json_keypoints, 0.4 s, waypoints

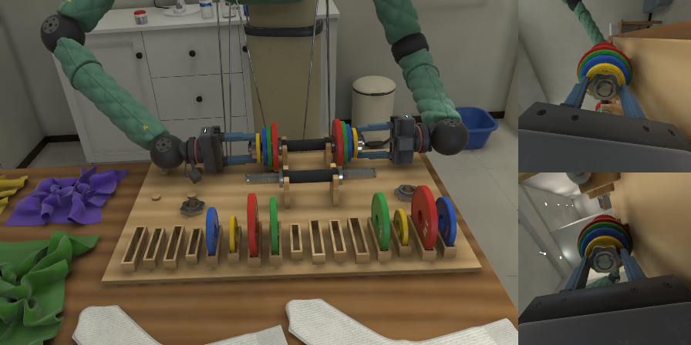R 585 104 75, -27 96 0, -7 -2 -100, 55. L 508 361 75, 27 -96 -1, 23 7 -97, 55. Camera 1484 443 613, -79 -29 -54, -30 95 -7
{"right": {"points": [618.2, -11.6, 75.3, 588.0, 104.7, 112.3, 582.7, 103.0, 37.6]}, "left": {"points": [475.3, 476.5, 75.9, 516.8, 363.8, 38.4, 499.6, 358.3, 111.3]}}

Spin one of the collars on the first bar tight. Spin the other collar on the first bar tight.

{"right": {"points": [619.0, -11.2, 75.1, 587.8, 104.6, 120.3, 582.6, 103.3, 30.5]}, "left": {"points": [476.1, 476.5, 75.9, 519.2, 363.9, 32.3, 498.7, 358.2, 119.9]}}
